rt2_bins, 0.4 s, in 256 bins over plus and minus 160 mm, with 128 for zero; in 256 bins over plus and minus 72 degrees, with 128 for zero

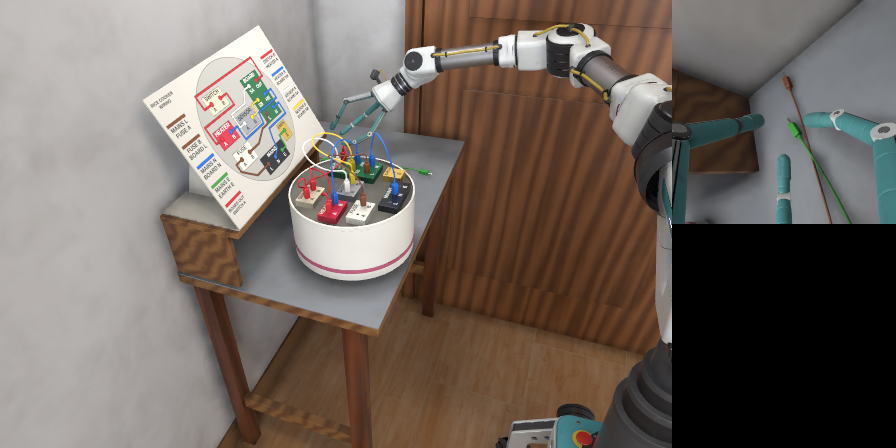R 811 -559 824, 74 28 -62, -55 -28 -79, 48, tips 0 -30 200, 27 15 200, -26 15 200. Base. Camera 339 714 1553, 29 -73 -61, -94 -32 -7

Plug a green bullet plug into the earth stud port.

0 82 136 139 94 148 171 185 128 128 128 128 128 128 128 128 128 128 128 128
